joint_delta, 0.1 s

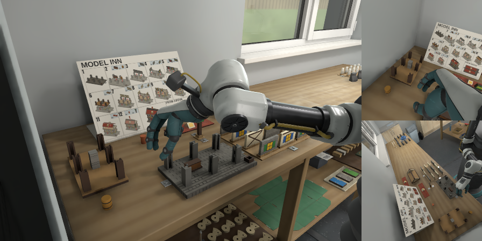R joints -4 6 106 -22 -65 73, 438 -324 118, 38 14 -91, 49 -87 7, 32, tips 15 23 124, 24 70 125, 6 71 125, -10 40 66, -21 39 60. Torso joints 463. Base. Camera 418 162 400, -6 -92 -40, -100 7 -2

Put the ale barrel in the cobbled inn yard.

R494503509502498502499t500500500i500500499m500500500r499500500l500500501 B503500501
